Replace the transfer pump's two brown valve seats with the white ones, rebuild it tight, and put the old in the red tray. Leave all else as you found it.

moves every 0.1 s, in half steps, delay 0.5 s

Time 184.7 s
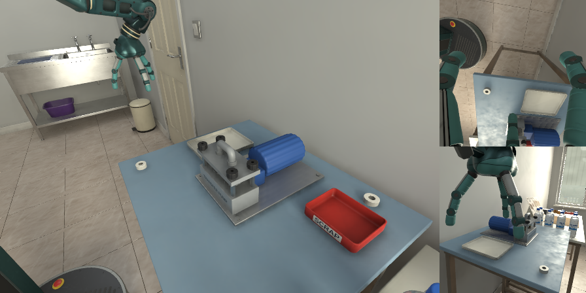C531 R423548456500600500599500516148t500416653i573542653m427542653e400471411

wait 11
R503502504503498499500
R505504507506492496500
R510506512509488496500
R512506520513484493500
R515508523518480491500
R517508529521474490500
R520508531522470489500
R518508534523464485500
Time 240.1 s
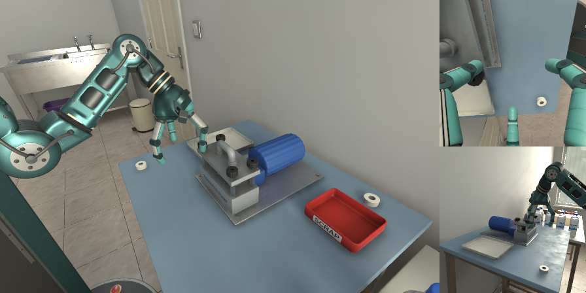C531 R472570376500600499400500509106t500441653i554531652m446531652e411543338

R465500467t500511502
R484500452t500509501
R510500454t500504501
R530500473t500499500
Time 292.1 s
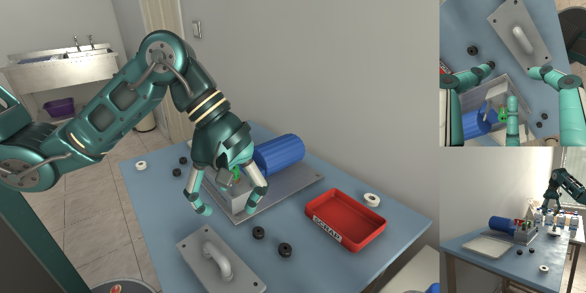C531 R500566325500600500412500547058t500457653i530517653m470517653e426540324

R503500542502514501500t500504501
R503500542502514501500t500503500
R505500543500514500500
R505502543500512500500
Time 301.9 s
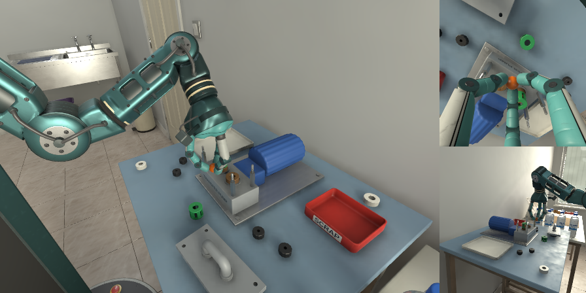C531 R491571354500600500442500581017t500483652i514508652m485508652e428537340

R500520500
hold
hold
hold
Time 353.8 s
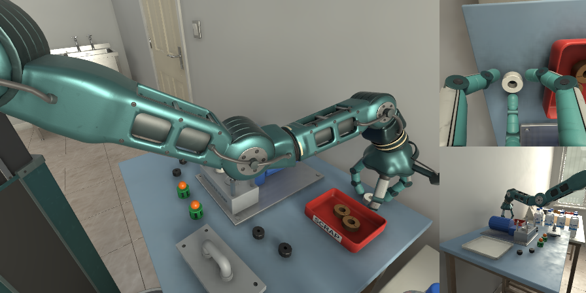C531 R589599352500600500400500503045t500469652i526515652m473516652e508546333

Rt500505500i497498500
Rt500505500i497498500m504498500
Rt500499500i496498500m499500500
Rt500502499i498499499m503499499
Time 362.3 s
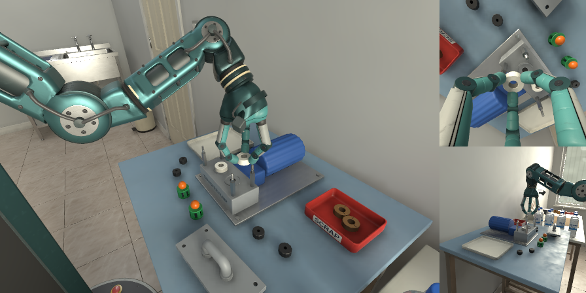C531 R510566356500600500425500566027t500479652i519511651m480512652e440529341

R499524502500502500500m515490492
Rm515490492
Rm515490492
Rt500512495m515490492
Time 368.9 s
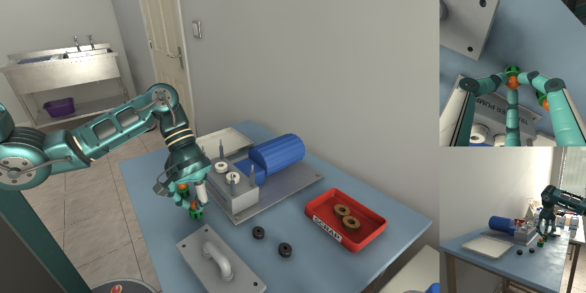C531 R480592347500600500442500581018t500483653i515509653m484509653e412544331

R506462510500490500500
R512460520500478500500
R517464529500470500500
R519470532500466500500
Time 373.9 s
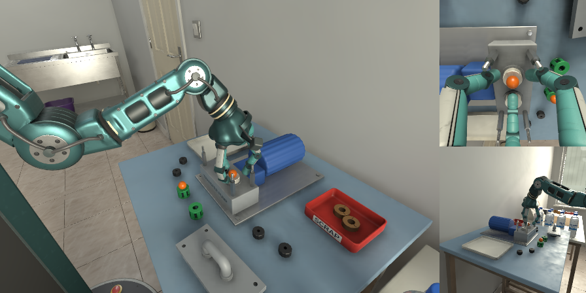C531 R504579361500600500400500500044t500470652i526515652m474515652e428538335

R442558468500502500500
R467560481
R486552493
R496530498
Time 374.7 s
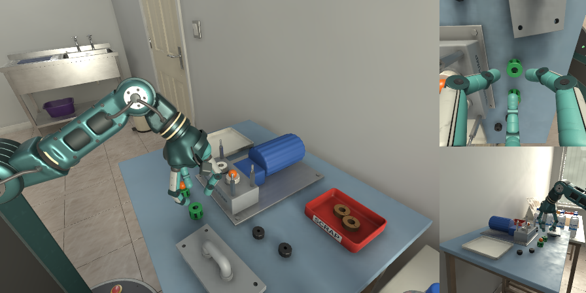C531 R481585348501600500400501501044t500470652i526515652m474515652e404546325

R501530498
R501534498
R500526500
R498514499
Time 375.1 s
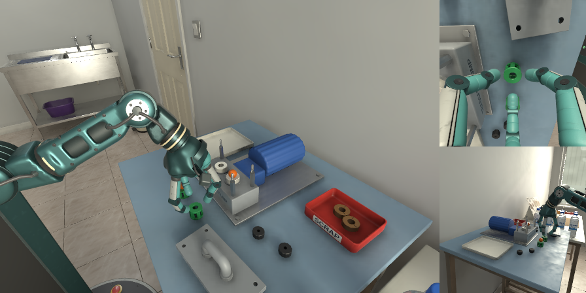C531 R480589348500600500400500501044t500470652i526515652m474515652e403547324

hold
hold
R500500500
Rt500503500i498499500m502499500
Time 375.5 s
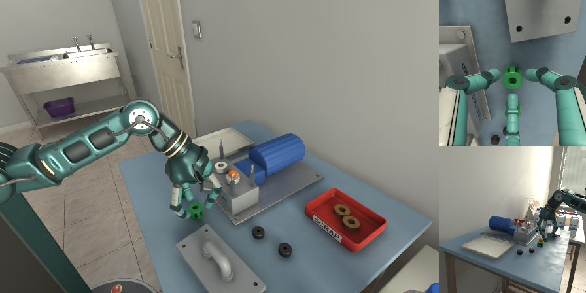C531 R480594347500600500400500501044t500470652i526515652m474515652e402547324

Rt500505500i496498500m504498500
hold
Rt500505500i496498500m504498500
Rt500505500i496498500m504498500
Rt500505500i496498500m504498500
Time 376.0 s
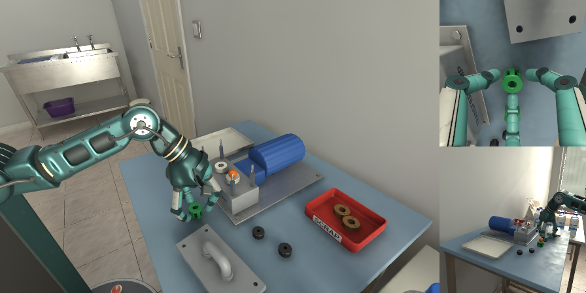C531 R480596347500600500400500501044t500470652i526515652m474515652e402547324

Rt500505500i496498500m504498500
Rt500503499i496498499m503498499
Rt500506497i491495496m509495496
Rt500510495i486492493m514492493
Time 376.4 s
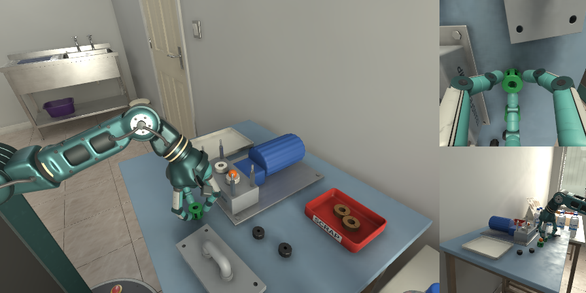C531 R480596347500600500400500501034t500475652i522513652m478513652e402547324

R500498500
R500484500
R502468501
R509448505
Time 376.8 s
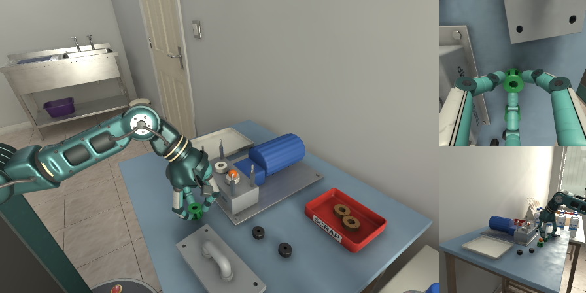C531 R480596347500600500400500501030t500478653i521512653m479512653e402547324

R519432512501500503500
R536430521
R552434531500502500500
R562440536
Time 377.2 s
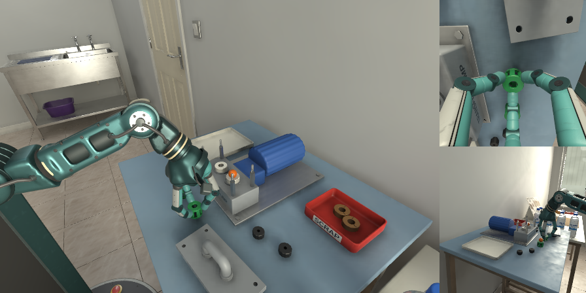C531 R480593347500600500400500501028t500479652i520511652m480511652e402547324

R568446539500502500500
R564458537
R555472533500502500500
R536496521
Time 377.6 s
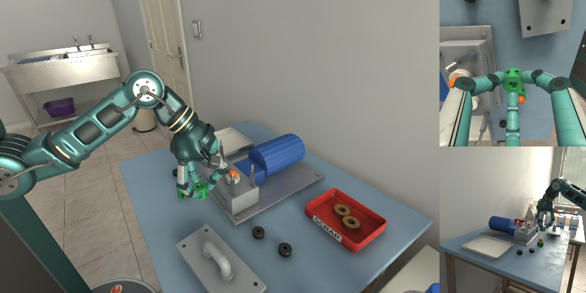C531 R486579351500600500400500501028t500479652i520511652m480511652e410545327

R518516509
R505516503
R500506500
hold
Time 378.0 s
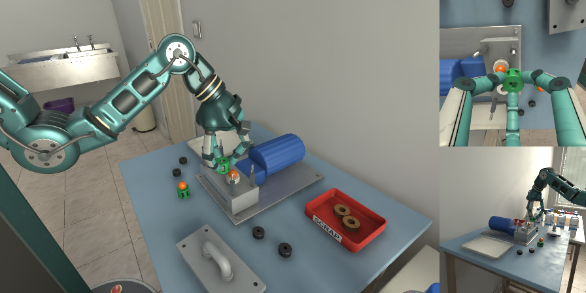C531 R500569359499600500400499503028t500479652i520511652m480511652e426539334

hold
R502510501
R502520501
R500524500
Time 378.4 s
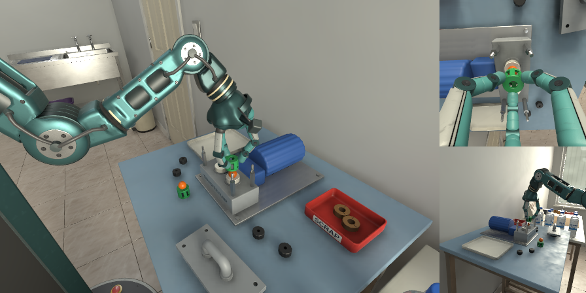C531 R504571361500600500400500503028t500479652i520511652m480511652e430536337

R501522498
R501518498
R500514500
hold
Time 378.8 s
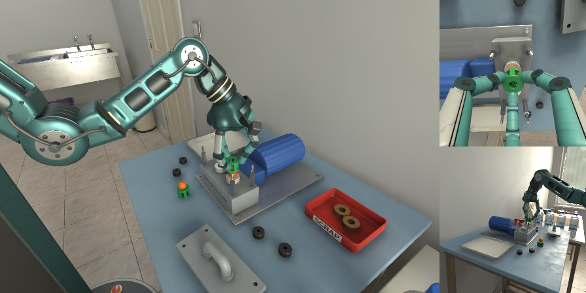C531 R504572361500600500400500503028t500479652i520511652m480511652e430537337

hold
hold
Rt500505498i494496497m506496497
Rt500501500i499500500m501500500
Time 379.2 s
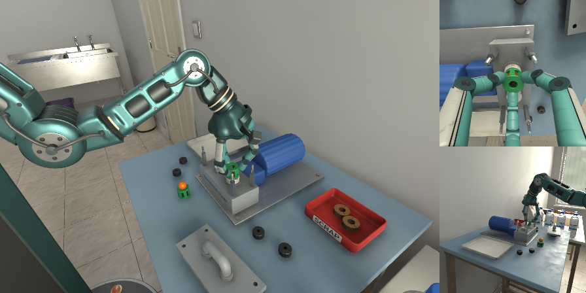C531 R504577361500600500400500503028t500479652i520511652m480511652e429537336

Rt500499500i501500500m499500500
Rt500498500i501501500m499501500
Rt500498500i502501500m498501500
Rt500497500i502501500m498501500
Rt500497500i503502500m497502500
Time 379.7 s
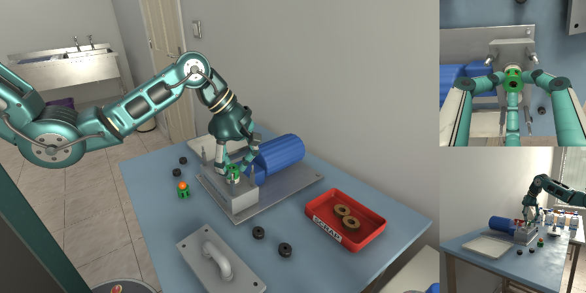C531 R504577361500600500400500503029t500478652i520512652m480512652e428537336

Rt500496500i502501500m498501500
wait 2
R500492500
R500478500m499500500
R486466502
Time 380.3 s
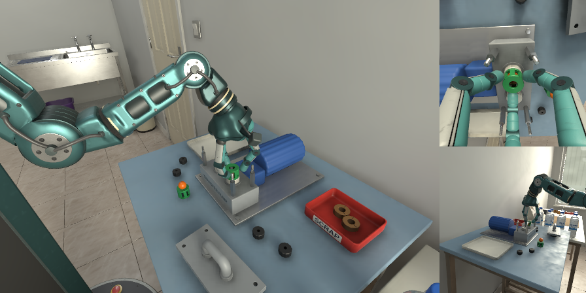C531 R504577361500600500400500503036t500474653i523513653m477513652e428537336

R461464505
R437480508
R420504511
R410520513499502502500
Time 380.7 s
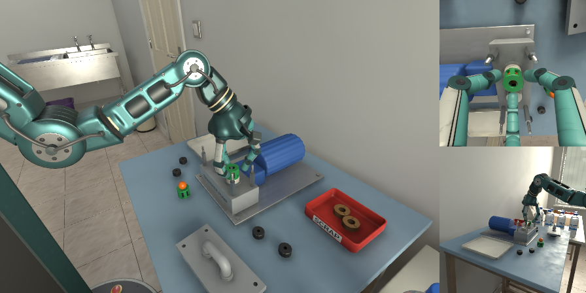C531 R504576361500600500400500503040t500471653i524514653m476514652e429537336

R410526513
R419532513
R428542508
R449546508500502500500
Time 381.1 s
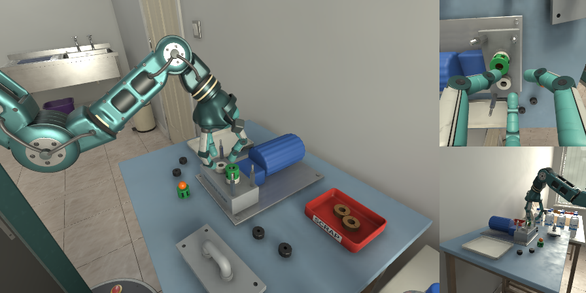C531 R494571362500600500400500503040t500471653i524514653m475514652e424539336

R473546504
R488534501
R497516501
hold
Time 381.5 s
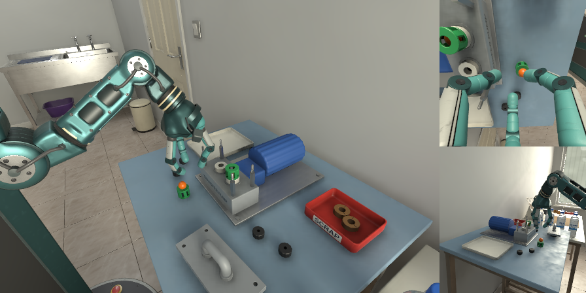C531 R475577365500600500400500504040t500471653i524514653m475514652e410545332

hold
hold
R499514497t500501500i499499500m501499500
R499530497t500505498i494497498m506497498
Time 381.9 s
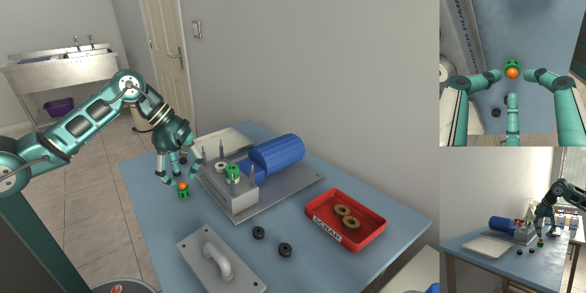C531 R470585366500600500400500505040t500471653i524514653m475514652e402546328

R500534500t500503500i498499500m502499500
R500526500t500503499i497498499m503498499
R500514500t500505498i493496497m507496497
Rt500501500i498499500m502499500
Rt500499501i502501501m498501501
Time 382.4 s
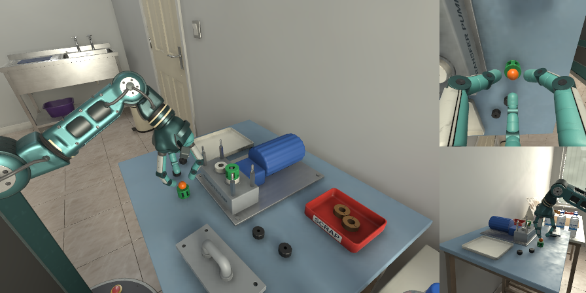C531 R470587366500600500400500505040t500472653i524514653m475514652e402546328

R500500500t500497502
Rt500500501i500500501m500500501
Rt500504501i497498501m503498501
Rt500505500
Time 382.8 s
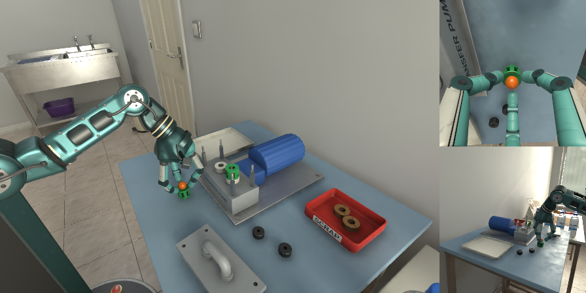C531 R470592366500600500400500505030t500476651i520511651m480512651e401547327

Rt500506500i496498500m504498500
Rt500506500i495497500m505497500
Rt500505500i495497500m505497500
Rt500506500i495497500m505497500
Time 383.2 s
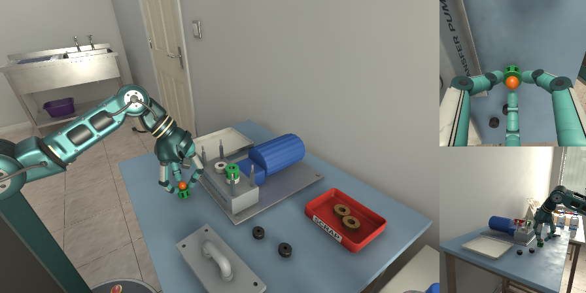C531 R470592366500600500400500505032t500475652i521512652m479512652e401547327

Rt500503498i497498498m503498498
Rt500506497i493496496m507496496
Rt500507495i491495494m510494494
R500498500t500507496m509495495
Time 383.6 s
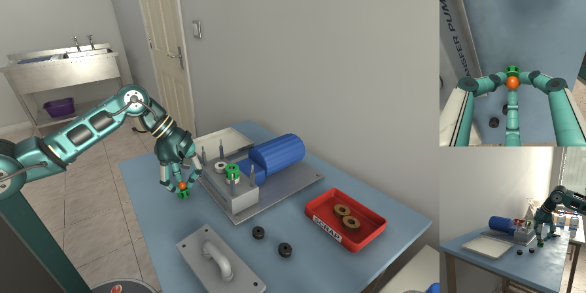C531 R470592366500600500400500505021t500482653i516509653m483510653e401547327

R500484500t500507497
R504466500i492495496
R518450496
R536440491500498500500
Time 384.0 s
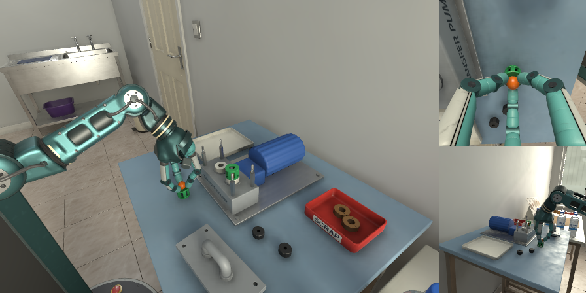C531 R470592366500600500400500505018t500483653i515509653m484509653e401547327

R557442489
R573450493
R578454511500498500500
R572460530
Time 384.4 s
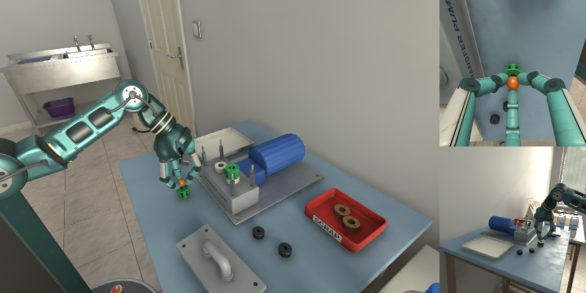C531 R470589366500600500400500505017t500484652i514508652m485509652e402547327

R560482540500498500500
R548504542
R527520527
R508526511
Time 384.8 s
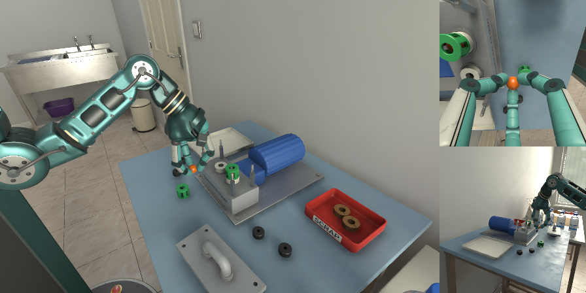C531 R482577364500600500400500504017t500484652i514508652m485509652e412544332

R500518500
R500506500
hold
R500500500
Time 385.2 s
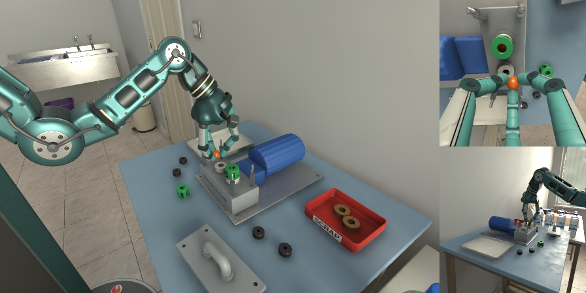C531 R495572372499600500400499502017t500484652i514508652m485509652e425538340

R500502500
R501508498
R502514496
R502516496
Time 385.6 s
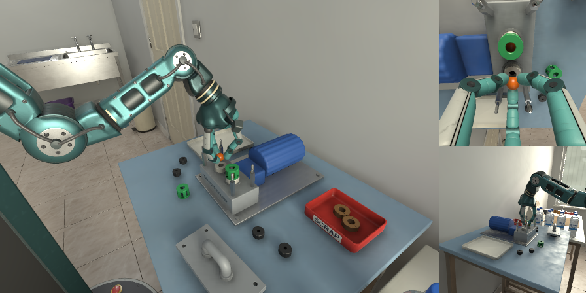C531 R497576373500600500400500503017t500484652i514508652m485509652e425538340

R501516498
R500512500
R500508500
R500504500
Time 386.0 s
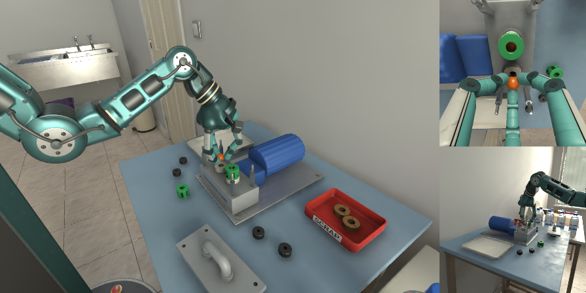C531 R497577373500600500400500503017t500484652i514508652m485509652e425538340

R498502499
hold
R500500500
Rt500505498i494497497m507496497
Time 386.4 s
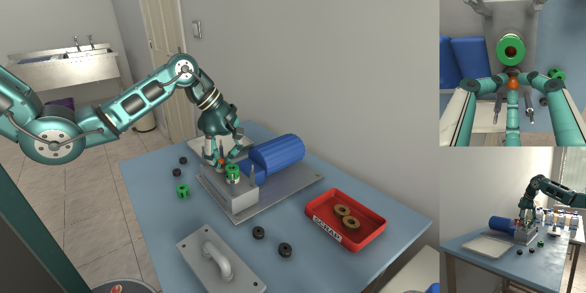C531 R497580373500600500400500503017t500484652i514508652m485509652e425538340

Rt500502499i498499499m502499499
Rt500499500i501500500m499500500
Rt500499500i501501500m499501500
Rt500498500i502501500m499501500
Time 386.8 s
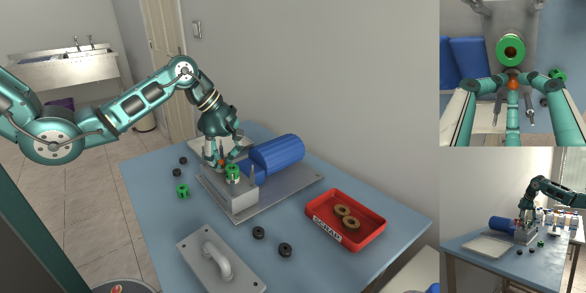C531 R497581373500600500400500503017t500484652i514508652m485509652e424538340

Rt500498500i502501500m498501500
Rt500494500i505503500m495503500
Rt500489500i509505500m491505500
Rt500489500i509505500
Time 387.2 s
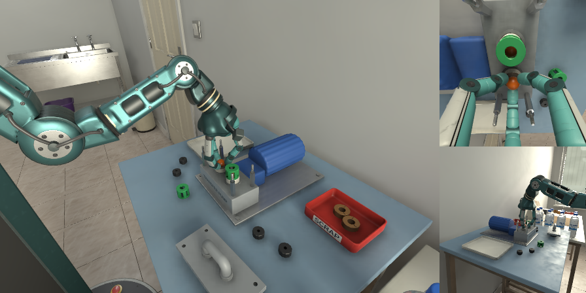C531 R497581373500600500400500503019t500483653i515509652m484509653e424538340

hold
hold
hold
R500496500
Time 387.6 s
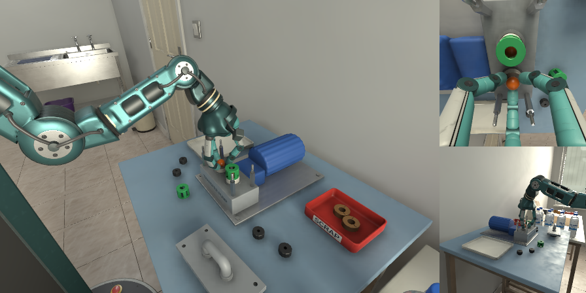C531 R497581373500600500400500503024t500480653i518510652m481511653e424538340

R500482500
R496464498
R488444489
R474436476
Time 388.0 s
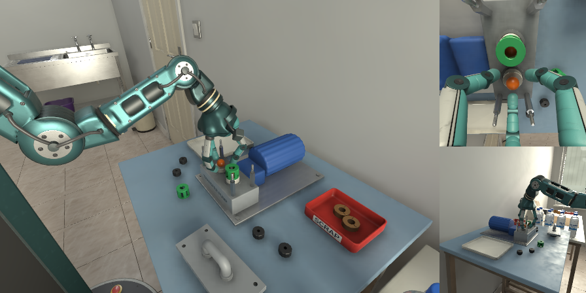C531 R497581373500600500400500503044t500469653i526515652m474515653e424538340

R451466459
R430502453
R414526470499498502500
R412540496
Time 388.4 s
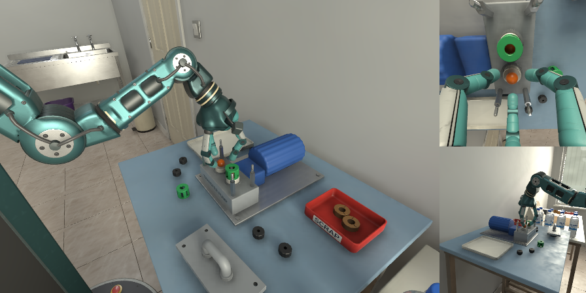C531 R496575372500600500400500503044t500469653i526515652m474515653e425538340

R428560508
R452574511
R476570508
R491552504
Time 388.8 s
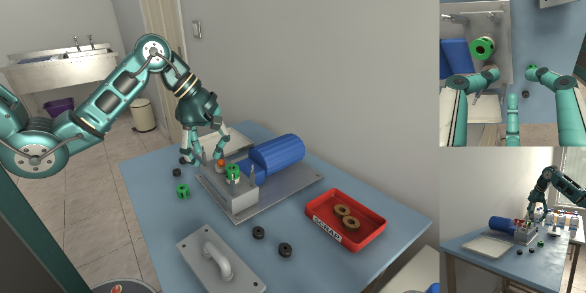C531 R484570364500600501400500503044t500469653i526515652m474515653e418542335

R497530501
hold
hold
R500498500
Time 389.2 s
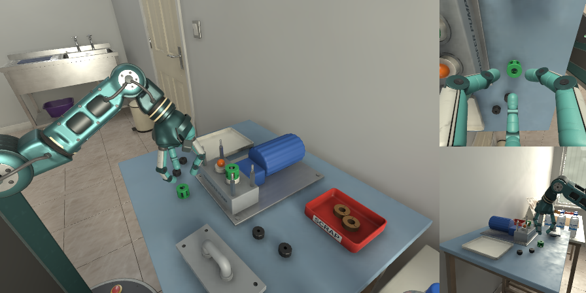C531 R470584365500600500400500502044t500469653i526515652m474515653e404546329

hold
hold
hold
hold
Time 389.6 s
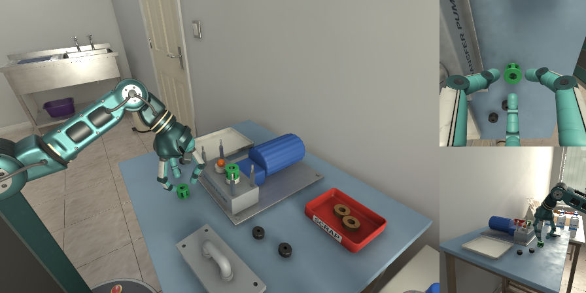C531 R470589366499600500400499502044t500469653i526515652m474515653e401547327

hold
R500514500
R498530499
R498534499
R500526500
R500514500
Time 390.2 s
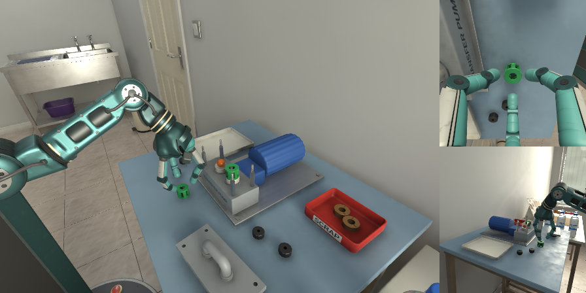C531 R470589366500600500400500502044t500469653i526515652m474515653e401547327

hold
hold
hold
Rt500506500i496498500m505497500
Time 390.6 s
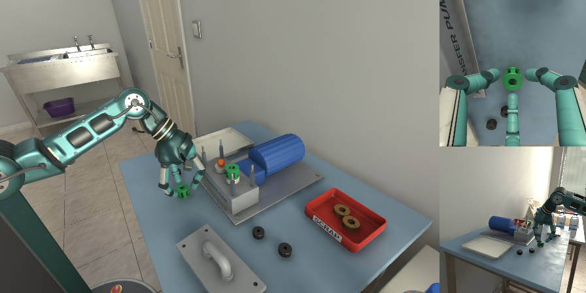C531 R470595366499600500400499502044t500469653i526515652m474515653e400547326

hold
Rt500506500i496498500m505497500
Rt500506500i496498500m505497500
Rt500506500i496498500m505497500
Rt500506500i496498500m505497500
Rt500503498i496498498m505497497
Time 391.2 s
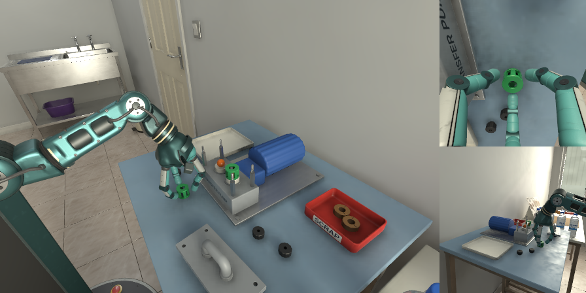C531 R470596366500600500400500502043t500470653i526515652m474515653e400547326

Rt500507496i491495495m510494494
R500502500t500511495i486492493m515492492
Rt500512495
R501492498
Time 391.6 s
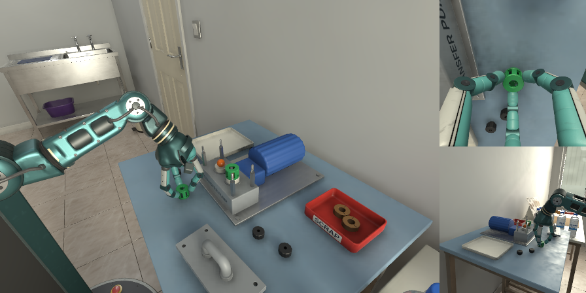C531 R470596366500600500400500502031t500477653i522513653m480512653e400547326

R501476498
R510456498501500498500
R523440494
R543434491
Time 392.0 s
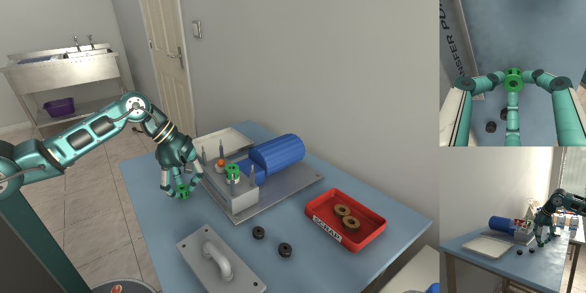C531 R470596366500600500400500502028t500478653i520512652m481511652e400547326

R562436489
R572438499
R573442515
R567450532
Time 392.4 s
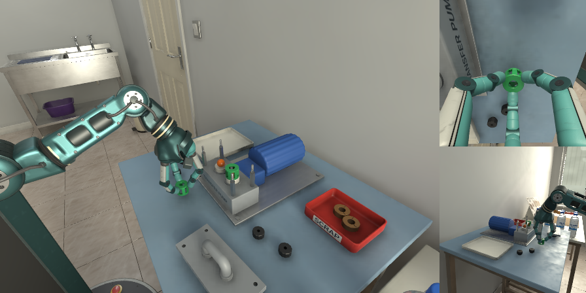C531 R470591365500600500400500502028t500478652i520512652m481511652e401547327

R557460543
R541480539498500499500
R521508524
R509518509
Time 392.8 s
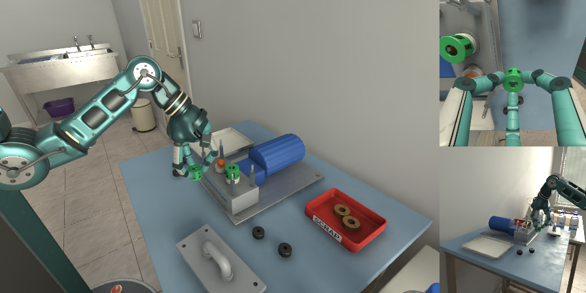C531 R483576364500600501400500502028t500478652i520512652m481511652e413544332

R502510501
hold
R500500500
hold
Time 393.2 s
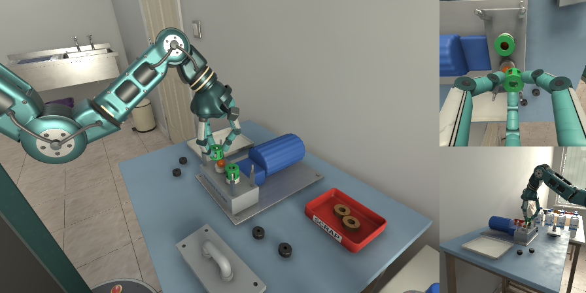C531 R495568372500600500400500502028t500478652i520512652m481511652e426537341

R502506501
R501516503
R501522503
R502522501
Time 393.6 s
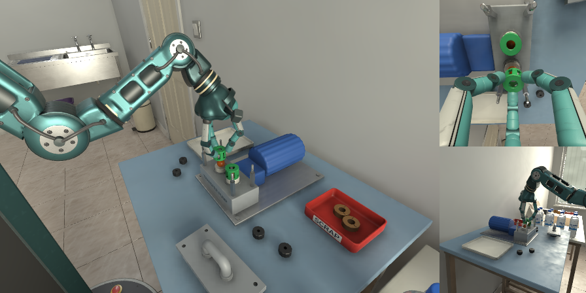C531 R496571373500600500400500502028t500478652i520512652m481511652e426537341

R500520500
R500516500
R500510500
R500504500
